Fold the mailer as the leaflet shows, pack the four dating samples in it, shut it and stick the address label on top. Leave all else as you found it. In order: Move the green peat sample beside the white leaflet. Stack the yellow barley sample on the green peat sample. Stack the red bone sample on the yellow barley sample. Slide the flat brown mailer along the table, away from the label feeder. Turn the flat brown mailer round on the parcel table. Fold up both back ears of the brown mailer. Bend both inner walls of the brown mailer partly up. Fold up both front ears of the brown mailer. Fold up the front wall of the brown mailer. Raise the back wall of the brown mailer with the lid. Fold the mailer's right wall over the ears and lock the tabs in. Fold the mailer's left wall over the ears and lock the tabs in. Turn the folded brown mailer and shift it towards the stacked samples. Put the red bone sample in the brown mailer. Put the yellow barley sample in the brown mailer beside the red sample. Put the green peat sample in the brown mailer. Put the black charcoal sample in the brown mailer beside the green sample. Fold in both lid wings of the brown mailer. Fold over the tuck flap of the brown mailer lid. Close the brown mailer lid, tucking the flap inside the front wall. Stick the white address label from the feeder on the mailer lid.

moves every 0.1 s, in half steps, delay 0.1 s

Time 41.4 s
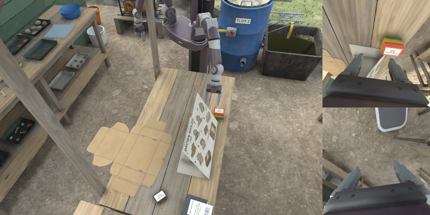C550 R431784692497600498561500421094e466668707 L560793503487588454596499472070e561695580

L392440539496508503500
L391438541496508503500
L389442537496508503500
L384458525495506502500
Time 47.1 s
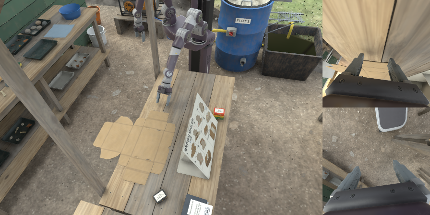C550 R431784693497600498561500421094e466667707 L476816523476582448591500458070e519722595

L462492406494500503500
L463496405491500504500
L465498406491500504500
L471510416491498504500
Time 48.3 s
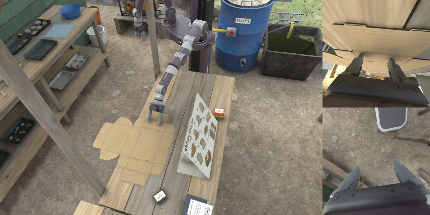C550 R431784693497600498561500421094e465667707 L461819486472574439591500459070e512758578

L507518513e490442490
L513518530504500497500
L520518554506500497500
L522518576509500496500
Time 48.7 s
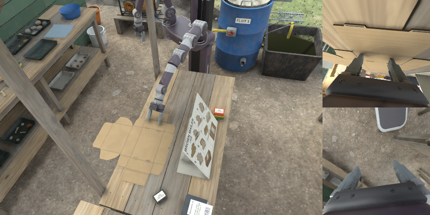C550 R431784692497600498561500421094e465667707 L462819487472573438591500459070e511747576

L524518589512500495500
L526518594512500495500
L527518592512500495500
L526518590515500494500
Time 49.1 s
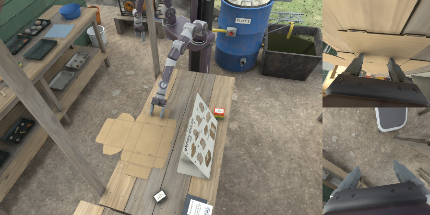C550 R431784693497600498561500421094e465667707 L465819501472575439591500459070e512734582

L527518588
L525518587512500495500
L525516587512500495500
L526516585512500495500
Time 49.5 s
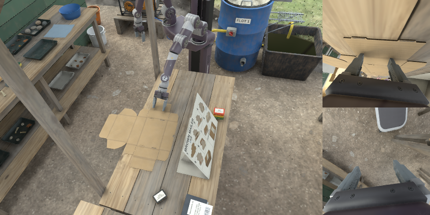C550 R431784693497600498561500421094e465667707 L470819517474578443591500458070e516729593

L526516582511500497500
L525516580509500496500
L520516563509500496500
L515516547
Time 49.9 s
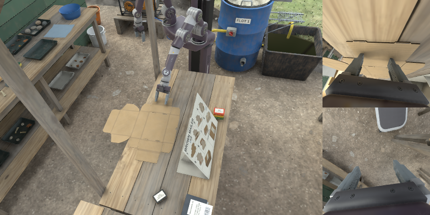C550 R431784693497600498561500421094e465667707 L474819533475580446591500458070e520725603

L511516529508500498500
hold
hold
L504494497
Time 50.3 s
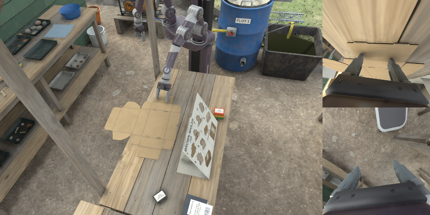C550 R431784693497600498561500421094e465667707 L475819538476582448591500458070e521724606

L497478480503498499482
L483474447
L473484428
L466494417
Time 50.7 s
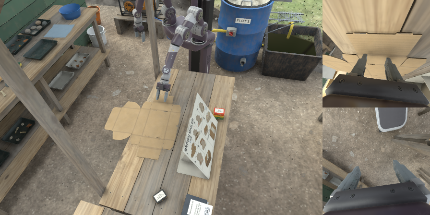C550 R431784693497600498561500421094e465667707 L474816532477583449591500459052e518720601

L462498411498498499500
L462498411
L463498414497500501500
L468508425
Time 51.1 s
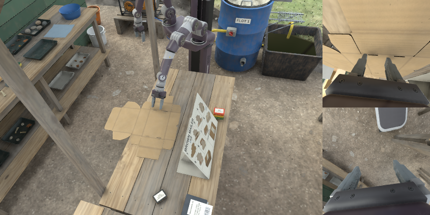C550 R431784692497600498561500421094e465667707 L465816514478583449592500460052e509723586

L477518442
L486524467
L494526490
L503526511
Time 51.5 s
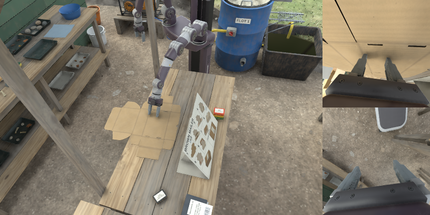C550 R431784692497600498561500421094e465667707 L460819501477583448592500460052e507735580

L506526526501498498500
L511526551506498497500
L518526576512500495500
L525526591515500493500
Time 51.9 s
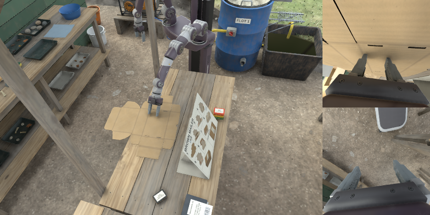C550 R431784692497600498561500421094e465667707 L460819504477581446592500461052e507733581

L527526597517498493500
L529526596518498492500
L531524592518498492500
L531524592518500492500
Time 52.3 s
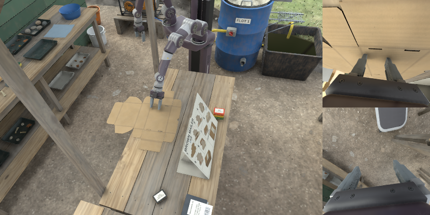C550 R431784693497600498561500421094e465667707 L464819521480585452592500461052e507723587

L534524596521498491500
L537524595521498491500
L537522591521498491500
L540522590521500491500
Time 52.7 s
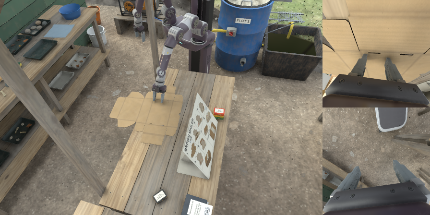C550 R431784693497600498561500421094e465667707 L469820537484590461592500462052e508714593

L542522589521500491500
Re502500501 L544522590521498491500e493474508
L545522589521498491500
L502498501500500500500
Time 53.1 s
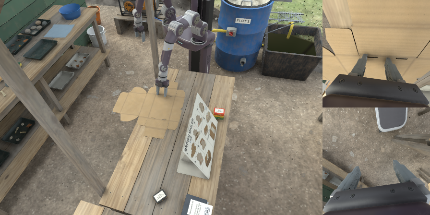C550 R431784693497600498561500421094e465667707 L476820553488595471593500462052e508707597

hold
hold
hold
hold
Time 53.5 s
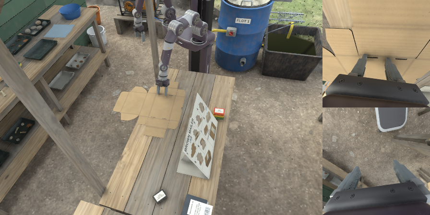C550 R431784692497600498561500421094e465667707 L476820553488595471593500462052e508707597

hold
L503502506
L507506515503500499500
L512506527505500498500
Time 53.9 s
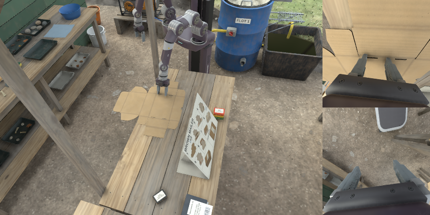C550 R431784692497600498561500421094e465667707 L476820553488595471593500462052e508707597

L517506536508500498500
L518506542509500496500
L519506545509498496500
L519506545509498496500
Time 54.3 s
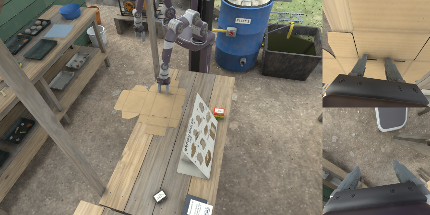C550 R431784692497600498561500421094e465667707 L478821559490596475593500462052e508705598

L520506543509500496500
L523506542509500496500
L523506542509498496500
L523506542511498497500
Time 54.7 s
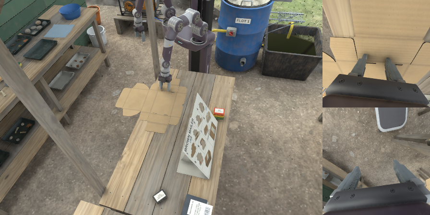C550 R431784692497600498561500421094e465667707 L482821567492598480593500463052e508702600

L523506542511498497500
L523506542509498496500
L523506542509498496500
L524506540511496497500
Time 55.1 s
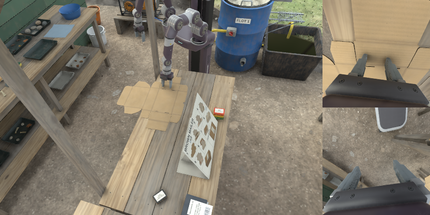C550 R431784692497600498561500421094e465667707 L486821575495599486594500465052e508700601

L523506538509496496500
L518506530506498497500
L515506522505498498500
L509504512
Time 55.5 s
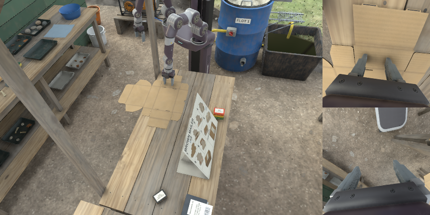C550 R431784692497600498561500421094e465667707 L489821582497600492594500466052e507698602

hold
hold
L503504504
L503502504
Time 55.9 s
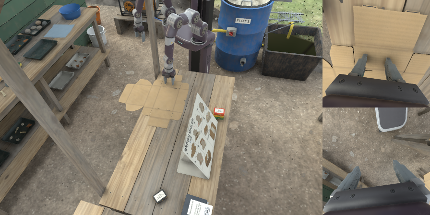C550 R431784692497600498561500421094e465667707 L490821583497600493594500467052e507698601

L503486504
L504468502
L502458501
L500462500
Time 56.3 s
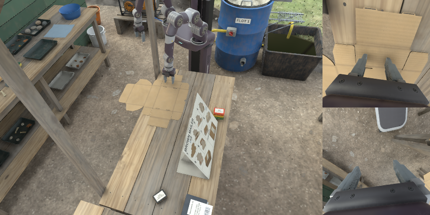C550 R431784692497600498561500421094e465667707 L491817584497600493594500467052e508695602

L500478500
hold
hold
hold
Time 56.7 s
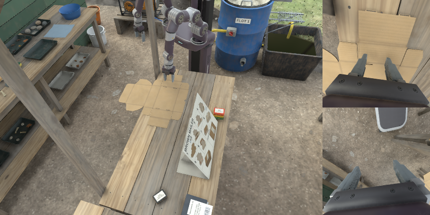C550 R431784693497600498561500421094e465667707 L490813584498600493594500467052e510691604

hold
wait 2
L503498499
hold
hold
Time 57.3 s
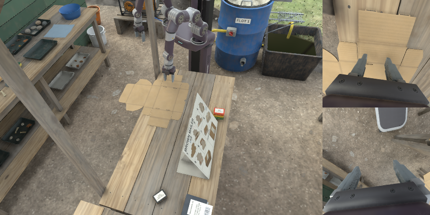C550 R431784692497600498561500421094e465667707 L491813583498600493594500467052e510691604

hold
B498503501
B493512505
B486524510
B480536515
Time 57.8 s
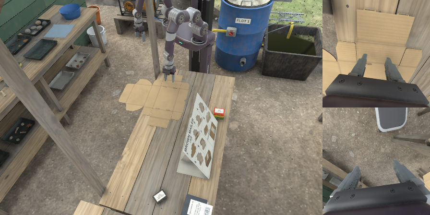C550 R432785692497600498561500421094e467667706 L492813583498600493595499468052e512691603

B475545519
B471550521
B470552522
B472550521
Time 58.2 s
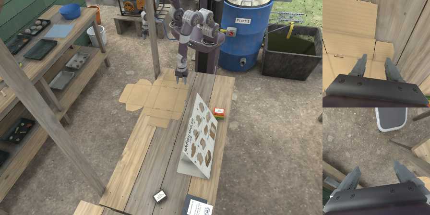C550 R453784677497600498565500424094e486667694 L519813572498600493596500473052e537691594

B475544518
B479535515
B486524510
B494511505
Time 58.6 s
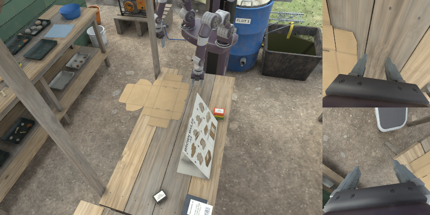C550 R475784664497600498570501428094e506667683 L546813563498600493598500478052e562691586

hold
hold
hold
hold
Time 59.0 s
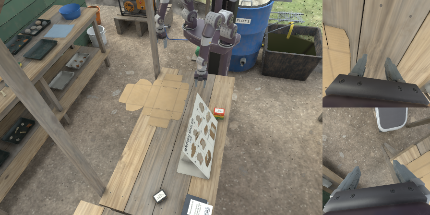C550 R476784663497600497570500429094e509667682 L549813562499600493598500479052e566691585

hold
hold
hold
hold
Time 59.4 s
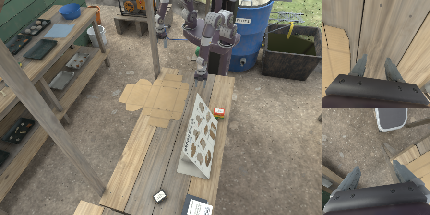C550 R477784663497600498570500429094e509667682 L550813562498600493598500479052e566691585

R529506477498496504460 L473498478493508505460
R559514450496494507460 L445498454485518510460
R581518428496492507460 L427498437482522513460
R590522415494492506460 L414498428482522513487
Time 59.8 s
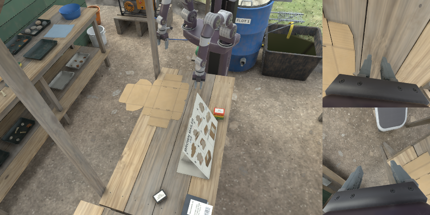C550 R483786658495600497572501430064e512667679 L544813557494599488596502473014e565692584

R582530401494490506460 L406498421482522513500
R561534392493490505475 L403498419480520512500
R527538385492492502500 L403498419479520514500
R492540382492492502500 L404498422479522514500
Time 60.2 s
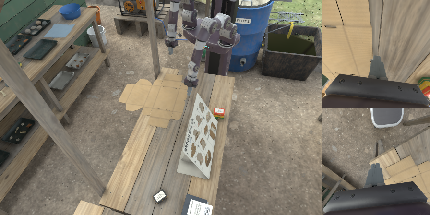C550 R498792637489599494576504435000e518671665 L524813541483596477590505457000e559699581

R467540381491492504500 L404496422480522512500
R456538385491492504500 L404496422478520511500
R453538385491492504500 L406496421477520513500
R452536384489492503500 L409496425477520513500
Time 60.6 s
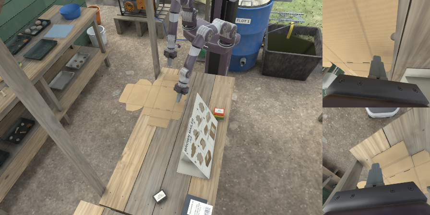C550 R492800612488599489580503440000e514683649 L503813524471590467582505443000e553711577

R452536384489492503500 L417496432478520511500
R451536389488492505500 L427496442478518511500
R456532398488492505500 L444498456485514507500
R460528410489492503500 L460498469491508504500
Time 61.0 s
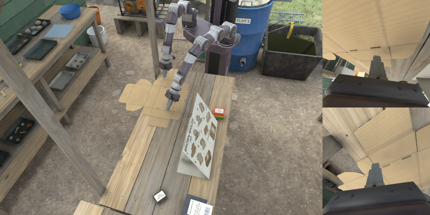C550 R482809586486597482583501444000e508699636 L484813509459582459573501431000e549728574

R470520431 L478496486
R477514451495498502500
R489506474 L501496503
hold
